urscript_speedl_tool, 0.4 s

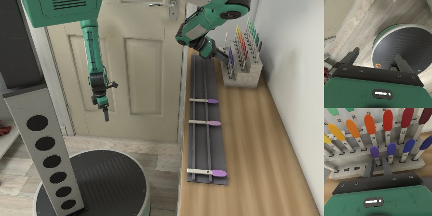R 283 520 1003, 87 49 -9, -10 0 -99, 27. L -308 887 1077, 0 100 0, 47 0 -88, 110. Camera 1412, 1 62 78, 100 -1 0

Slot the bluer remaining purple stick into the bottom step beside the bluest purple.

speedl(in_tool([-0.012, 0.014, -0.120, 0.01, -0.64, 0.01]), a=5) # right
rq_move(193) # right
speedl(in_tool([0.000, 0.000, 0.000, 0.00, 0.00, 0.00]), a=5) # left
rq_move(0) # left
